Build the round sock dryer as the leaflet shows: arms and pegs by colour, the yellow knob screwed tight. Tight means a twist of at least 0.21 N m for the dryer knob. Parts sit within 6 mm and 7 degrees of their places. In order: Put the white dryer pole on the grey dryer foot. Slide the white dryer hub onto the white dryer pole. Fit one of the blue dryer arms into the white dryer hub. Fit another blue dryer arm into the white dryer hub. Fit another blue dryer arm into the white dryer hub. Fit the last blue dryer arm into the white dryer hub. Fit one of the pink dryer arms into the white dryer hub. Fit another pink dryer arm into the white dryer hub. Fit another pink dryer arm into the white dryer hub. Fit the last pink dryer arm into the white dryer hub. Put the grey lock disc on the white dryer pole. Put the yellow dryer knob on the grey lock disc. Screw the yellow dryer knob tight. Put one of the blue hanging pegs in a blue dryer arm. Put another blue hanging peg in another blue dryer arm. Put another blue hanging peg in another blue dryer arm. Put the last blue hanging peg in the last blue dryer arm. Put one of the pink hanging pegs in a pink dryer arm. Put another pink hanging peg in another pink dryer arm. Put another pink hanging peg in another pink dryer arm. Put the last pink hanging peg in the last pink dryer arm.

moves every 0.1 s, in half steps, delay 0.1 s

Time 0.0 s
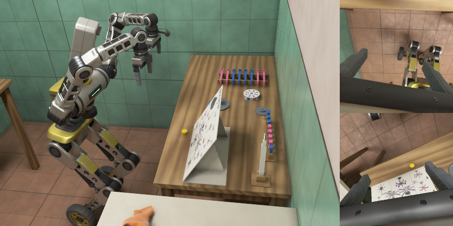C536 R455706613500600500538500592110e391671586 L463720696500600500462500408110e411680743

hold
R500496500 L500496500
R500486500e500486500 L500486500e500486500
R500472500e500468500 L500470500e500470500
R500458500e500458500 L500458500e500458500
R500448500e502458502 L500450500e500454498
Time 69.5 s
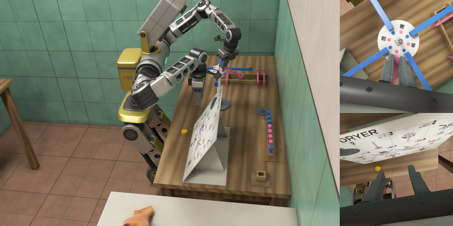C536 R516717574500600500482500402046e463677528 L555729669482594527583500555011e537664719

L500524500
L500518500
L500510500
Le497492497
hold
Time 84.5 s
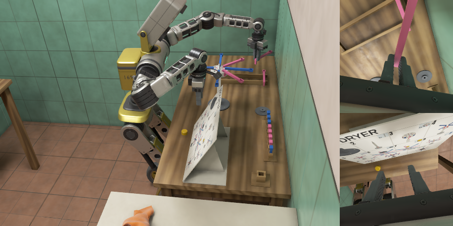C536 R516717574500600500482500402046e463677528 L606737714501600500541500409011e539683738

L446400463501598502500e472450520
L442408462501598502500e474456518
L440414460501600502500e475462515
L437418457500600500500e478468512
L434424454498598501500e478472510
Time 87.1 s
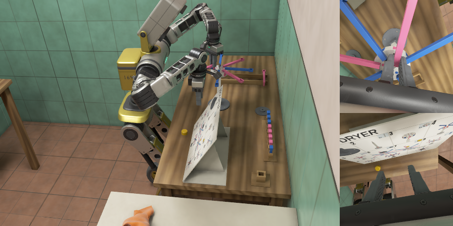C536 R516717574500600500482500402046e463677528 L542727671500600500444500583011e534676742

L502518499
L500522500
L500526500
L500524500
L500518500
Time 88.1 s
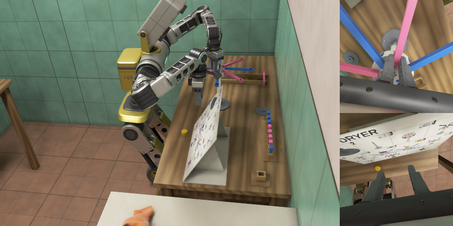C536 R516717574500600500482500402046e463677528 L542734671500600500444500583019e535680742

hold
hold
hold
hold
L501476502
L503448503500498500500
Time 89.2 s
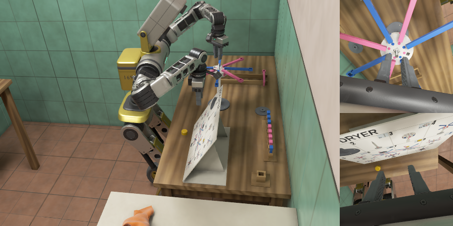C536 R516717574500600500482500402046e463677528 L553713677501600499436501577020e531673745

L603466559495480495500
L607494560494478493500
L607522560495478491500
L603550557495476491500e505524509
L593570553495476491500
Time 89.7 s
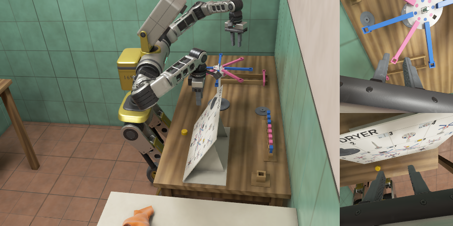C536 R516717574500600500482500402046e463677528 L584712694507600494421510560028e531677747

L586584549495476491500
L579594545495476489500
L573602538497478488500
L566608536497478490500e510542499
L563610535497478490500e513544494
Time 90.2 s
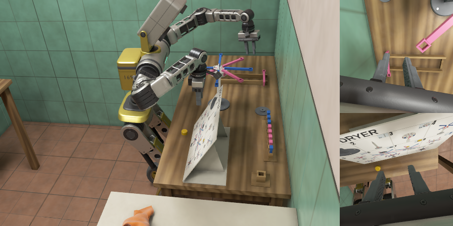C536 R516717574500600500482500402046e463677528 L602734705516598492412518543028e534688749

L561610533497478490500e514546490
L561612533498480492500e516550481
L558612532498482494500e521550470
L553608529499484496500
L549600526499486498500
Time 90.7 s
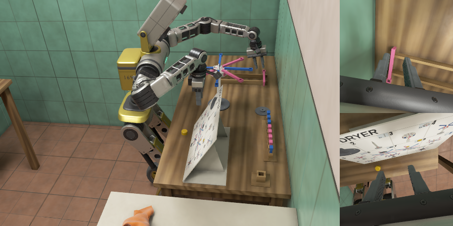C536 R516717574500600500482500402046e463677528 L619763714523597493406524525028e540702741

L536580519501492498500
L522556511
L509528504
L504510499500500500500
hold
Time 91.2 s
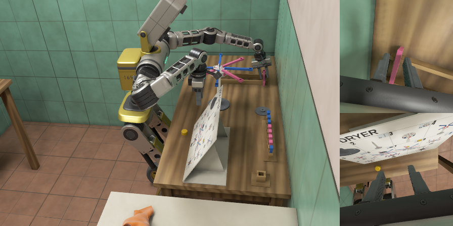C536 R516717574500600500482500402046e463677528 L625778718524597495405524521028e543710733

L499502498
L499504498
L499516498
L499528496
L499534498
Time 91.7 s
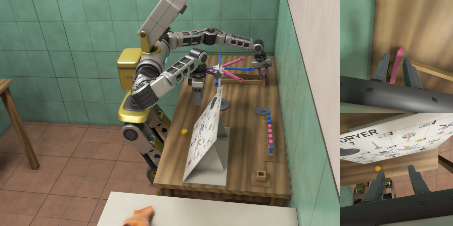C536 R516717574500600500482500402046e463677528 L625780718523597495405524521028e543711732

L500530500
L500518500
L502506499500500500472
hold
hold
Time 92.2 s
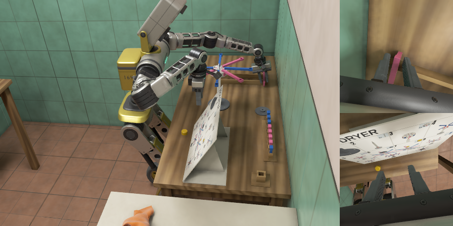C536 R516717574500600500482500402046e463677528 L625785718523597495405524521011e543714730

hold
hold
hold
L500478500
L500452500
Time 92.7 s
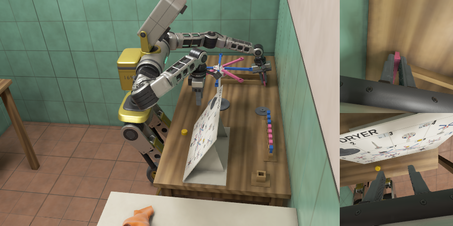C536 R516717574500600500482500402046e463677528 L625784717523597495405524521011e543713731

L498430501500498500500
L496418499500494500500e495450526
L491402496500490500500e493440529
L484388494500484500500e491434527
L473384491499480504500
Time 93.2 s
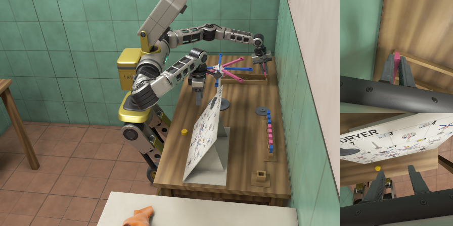C536 R516717574500600500482500402046e463677528 L624763717524597496404524515011e541699739

L458384484496478509500
L446390477497478511500
L437396474495476512500
L430402469495474512500
L423408467495474512500e476452519
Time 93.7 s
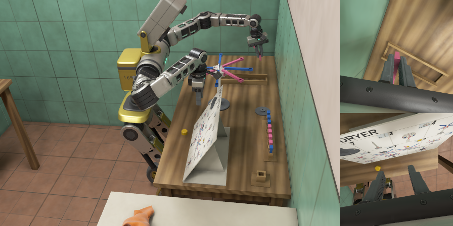C536 R516717574500600500482500402046e463677528 L611733712518598498402518493011e536686745

L413416463495474512500
L406426459492474510500
L399440457492474510500
L394452454491474511500
L389472451491476511500e473484524
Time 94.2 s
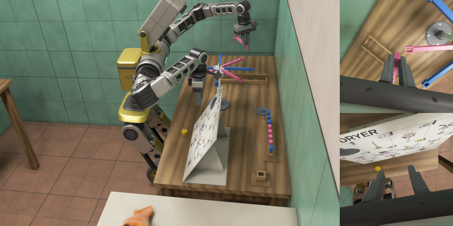C536 R516717574500600500482500402046e463677528 L583712700510599495406507466011e528677752

L385494450492478510500e473488524
L387516450494478508500e477498523
L391534451495478505500e484504519
L401546454497480505500e490506515
L413552461497484503500e496506507
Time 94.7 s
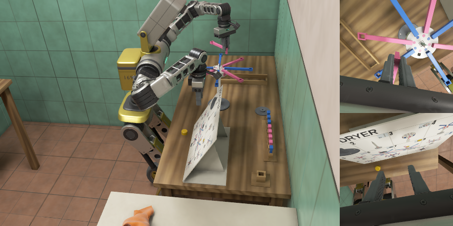C536 R516717574500600500482500402046e463677528 L556716689507599492414502449011e523676757

L441550474e499508504
L469544486499498502500
L490526494
hold
L499500498
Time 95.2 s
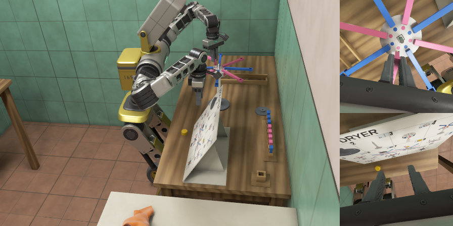C536 R516717574500600500482500402046e463677528 L545726684506599492417500444011e523678758

hold
L500502500501500502500
L498506501508498506500
L494510502513498509500
L496514499510500508500
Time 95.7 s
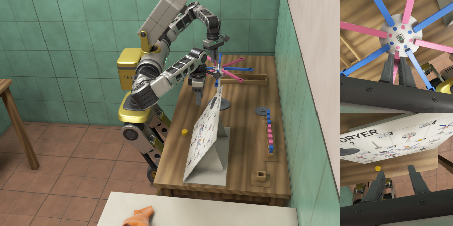C536 R516717574500600500482500402046e463677528 L545727684502600496417500444011e525677756

L498516501
L501516502
L500514500
hold
hold
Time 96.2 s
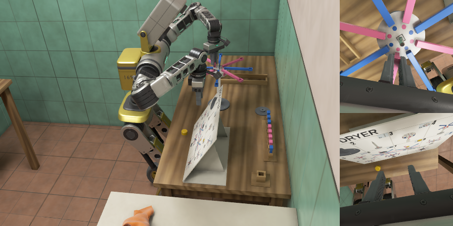C536 R516717574500600500482500402046e463677528 L544730684500600498417499444011e526678755

hold
L500510500
L500518500
L500520500
L500516500
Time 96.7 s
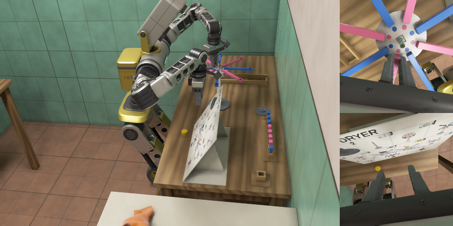C536 R516717574500600500482500402046e463677528 L544733684501600498417499444011e526680755

L500510500
hold
hold
L500502500500500500510
L500502500500500500509
hold
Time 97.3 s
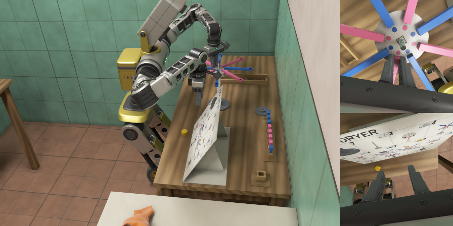C536 R516717574500600500482500402046e463677528 L544734684501600498417500444021e526680755

hold
L500500500
hold
hold
hold
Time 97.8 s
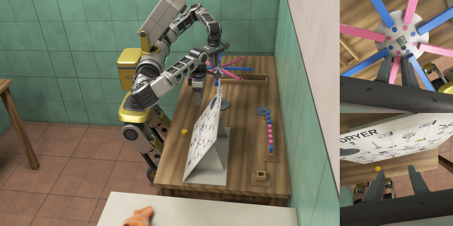C536 R516717574500600500482500402046e463677528 L544734684501600498417500444020e526680755

L500486500
L499470502
L496460516
L492460533
L487462559502500501500
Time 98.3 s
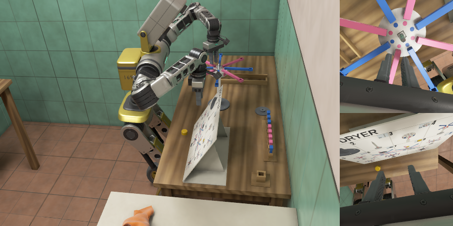C536 R516717574500600500482500402046e463677528 L543726689501600498417500444020e523679758

L480462580e442510553
L478464587e436516553
L480468580502500501500
L486476562
L490486540
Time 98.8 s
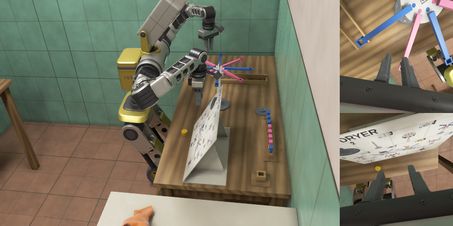C536 R516717574500600500482500402046e463677528 L539718708500600499417500444020e509684771

L495494520
hold
hold
hold
B495500497
B483500489
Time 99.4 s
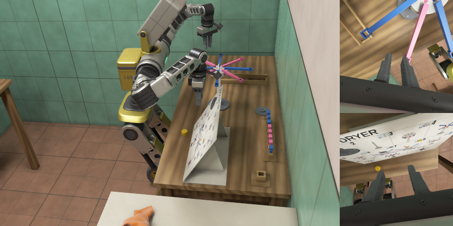C536 R516717574500600500482500402046e462677528 L538717711500600500417500444020e507685772

B467501479
R494498500 B457501472
B458501472
B468500479
B485500491
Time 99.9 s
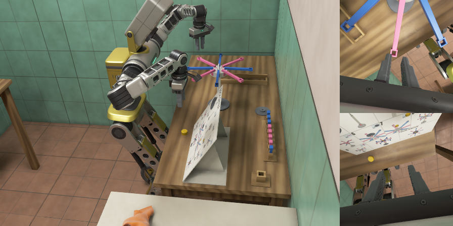C536 R491717573500600500473500404046e432677531 L524717707500600500413500451020e498684770

B498500502
R506502500 B503500512
B502500520
B500500528
L499500503 B499500535
